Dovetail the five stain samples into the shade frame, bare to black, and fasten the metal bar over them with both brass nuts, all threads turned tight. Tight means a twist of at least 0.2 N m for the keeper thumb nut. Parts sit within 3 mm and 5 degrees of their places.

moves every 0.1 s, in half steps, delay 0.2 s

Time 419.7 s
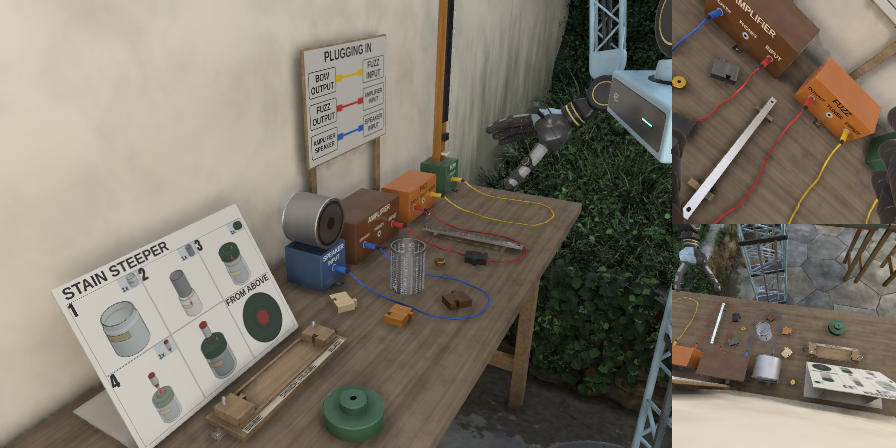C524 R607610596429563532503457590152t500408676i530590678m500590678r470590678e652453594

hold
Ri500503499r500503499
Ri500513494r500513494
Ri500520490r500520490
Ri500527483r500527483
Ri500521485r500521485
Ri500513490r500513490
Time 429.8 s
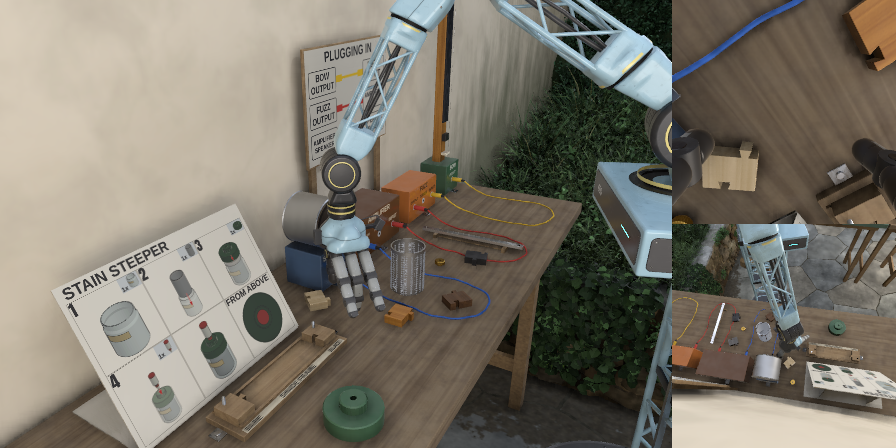C524 R499660519501600497536497407113t500431676i530623659m500567678r470623659e558492525

R507418502499536498500t500509500m500492500
R508394501499550498500t500510500m500490500
R514390501499558498500t500501500i500502498m500495500r500502498
R520398502499562498500t500511500i500499500m500480499r500499500
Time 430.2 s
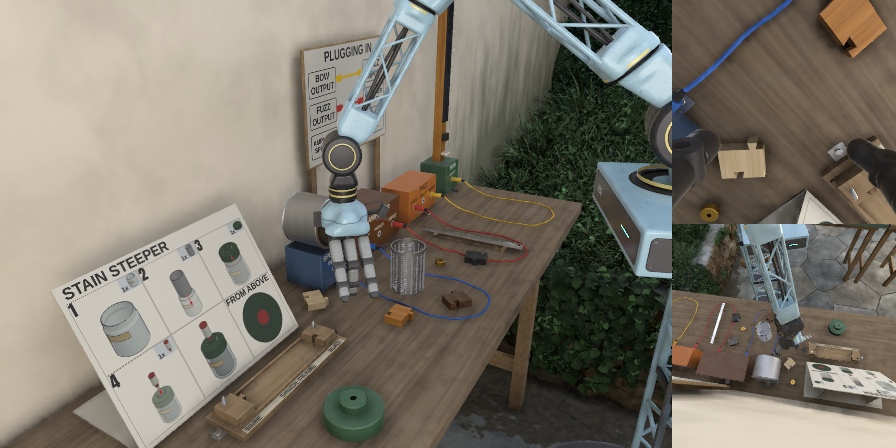C524 R500648519501600496517496402101t500437676i530622659m500561678r470622659e563485524

R523406502499562498500t500496500i500503497m500498500r500503497
R525412502500562497500t500499500m500501500
R524418501500560497500t500501499
R526422499502560499500i500503497r500503497
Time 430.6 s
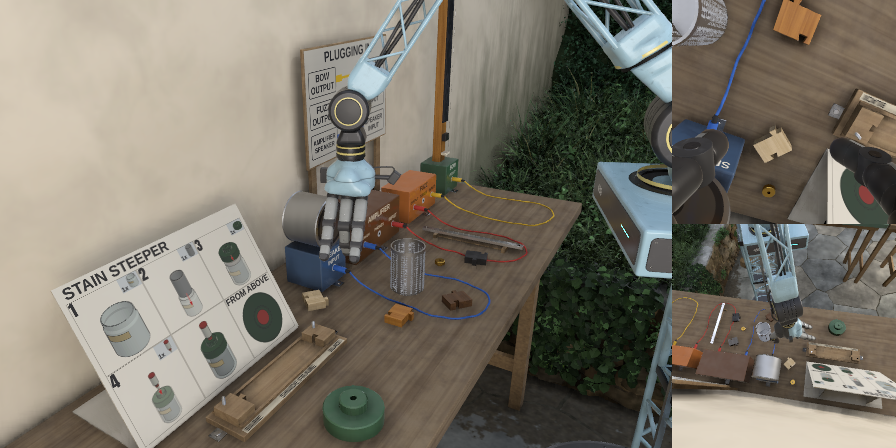C524 R504627520499600496471496404086t500441676i530619662m500550678r470619662e577470516

R526426499503562497500t500503500i500503497r500503497
R527426501504562499500
R526430499504562499500i500503497r500503497
R524432498506560501500
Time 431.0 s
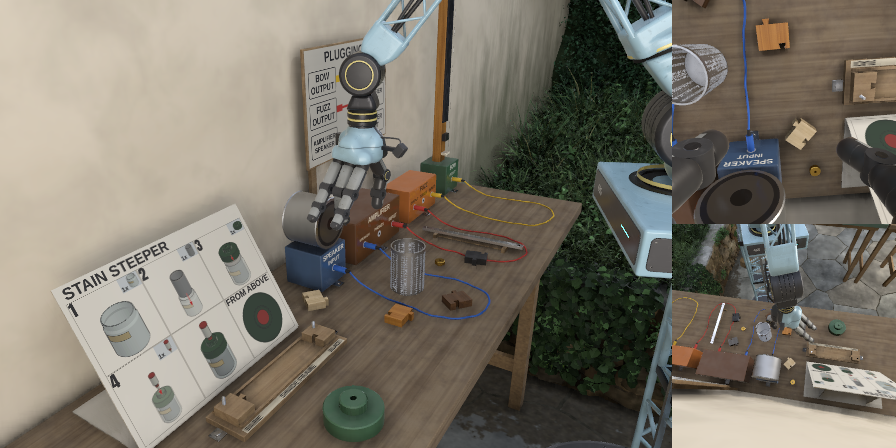C524 R510610520498600498431498427088t500443676i530619662m500554678r470619662e589459506

R522432495508560501500i500503497r500503497
R518432493508560501500i500507494r500503497
R514432491508562504500r500503497
R506434492507562505500i500507493r500504496
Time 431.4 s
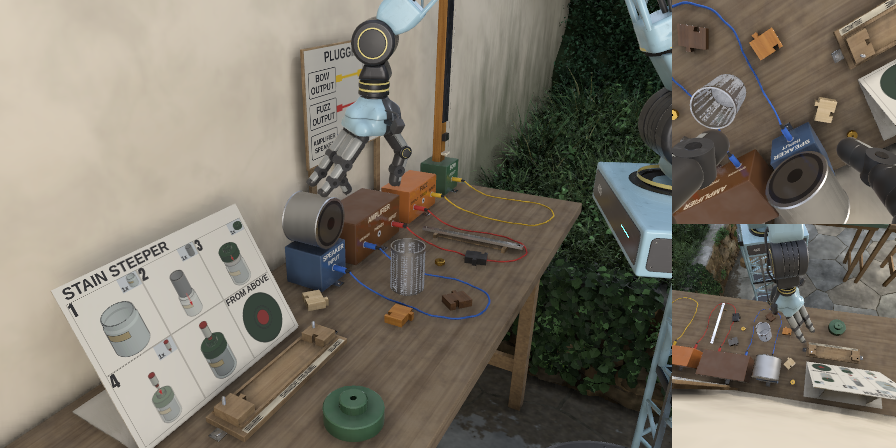C524 R515595519497600504406499465088t500443676i530618663m500554678r470617663e601451497

R498434488508560506500i500503497
R488436486508560506500i500502498r500506495
R474444485509560508500i500503498
R460454486511560509500i500504496
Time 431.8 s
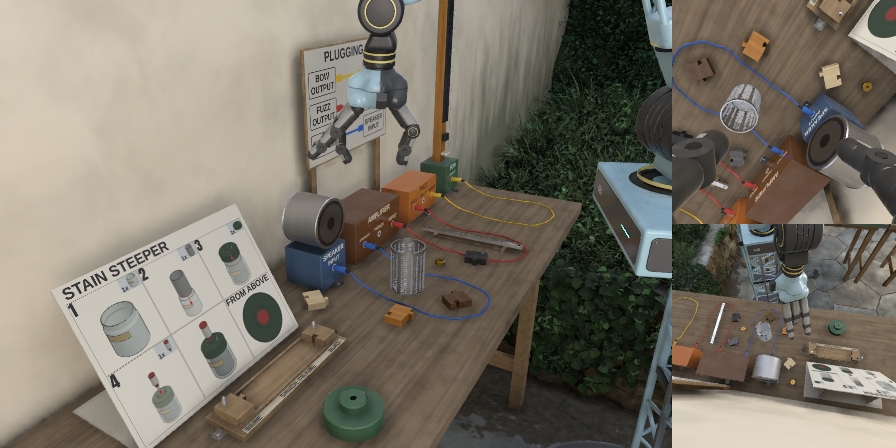C524 R516582517496599510400496505088t500443676i530622659m500554678r470615665e611447490

R446472488509560511500i500502498r500505496
R438492492507560512500r500505496
R438516497507560515500r500505496
R443534503508558516500r500504496e440528462
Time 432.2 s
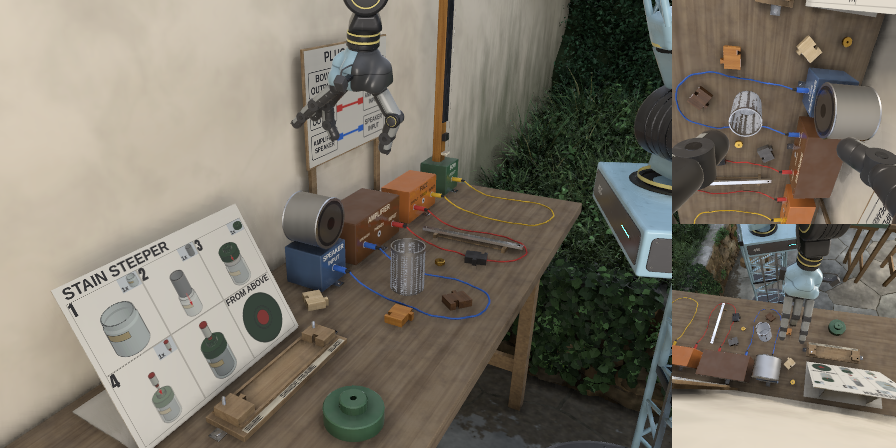C524 R506572515496598520416486552088t500443676i530625657m500554678r470620662e610447485

R451546507508558519500e441532458
R458554509508558519500
R466560513507558520500
R473566515508558522500
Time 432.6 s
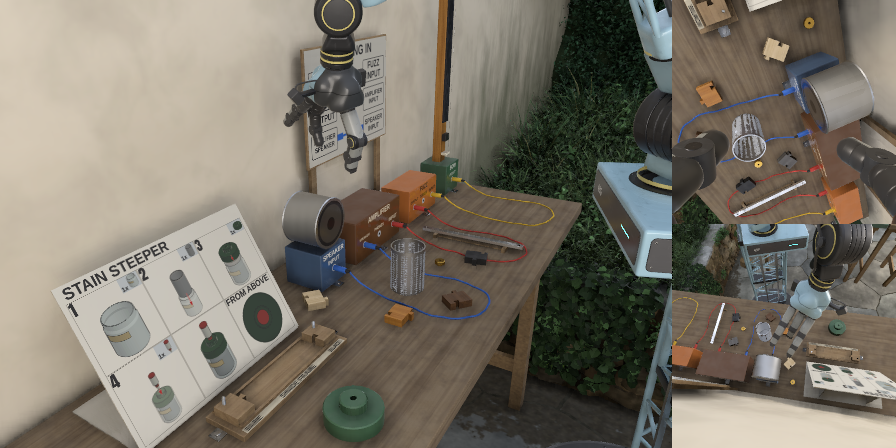C524 R494580516495596528449474582088t500443676i530625657m500554678r470624658e597453478

R477570514506556523500
R482572513506556523500
R486574514505556525500
R489576515505556527500
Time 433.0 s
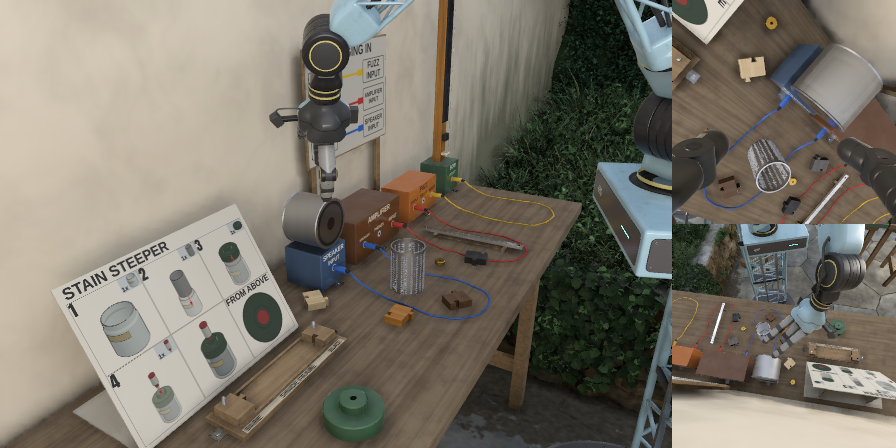C524 R489594519494594535492465593088t500443676i530625657m500554678r470624657e585461469

R490580513505556527500
R492582512502556527500
R493588514500554528500
R496590514500554528500
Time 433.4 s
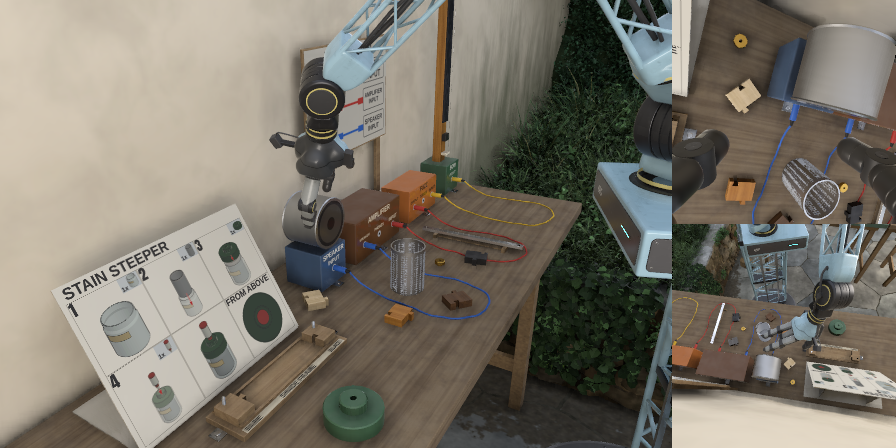C524 R486610522493591541538465585088t500443676i530625657m500554678r470624657e574472458

R497596513497554528500
R498602510497554528500
R499610511495554528500
R499612508493550526500
